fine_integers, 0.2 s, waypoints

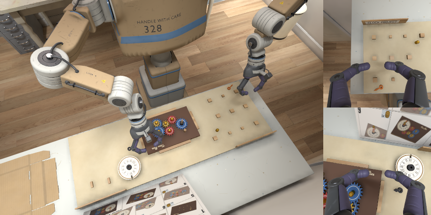R 514 -224 904, 49 7 -87, 13 -99 0, 33, tips 0 -25 130, 0 24 131. L 439 269 946, 44 1 -90, 1 -100 0, 30, tips 0 24 130, 0 -23 131. Base. Camera 704 -230 1651, -42 13 -90, 34 94 -2
51382,-22449,90415,-29942,-1954,-7976,3251,0,-2508,13016,0,2403,13116,43871,26852,94649,-30572,-166,-7060,3017,0,2378,13042,0,-2299,13083,0,0,0

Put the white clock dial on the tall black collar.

52947,-27850,89764,-30263,-388,-8048,3222,0,-2502,13017,0,2413,13107,43871,26854,94646,-30560,-167,-7053,3045,0,2372,13042,0,-2325,13097,0,1,-2
